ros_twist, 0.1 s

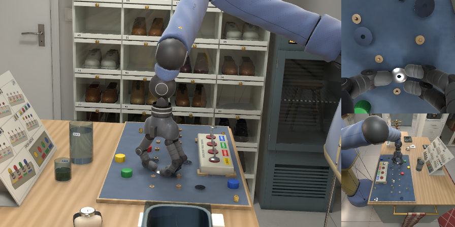R 680 9 17, 0 0 -100, -90 44 0, 19, tips 0 -21 158, 15 20 160, -15 20 160. Camera 563 1376 610, 6 -96 -29, -100 -8 4

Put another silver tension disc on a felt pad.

twist: {linear: {x: -0.065, y: -0.048, z: 0.091}, angular: {x: 0.00, y: 0.01, z: -0.09}}
gripper: {position: 0.005}
thumb: {thumb_x: 0.000, thumb_y: -0.010, thumb_z: 0.006}
index: {index_x: 0.000, index_y: 0.010, index_z: 0.000}
middle: {middle_x: 0.000, middle_y: 0.000, middle_z: 0.000}
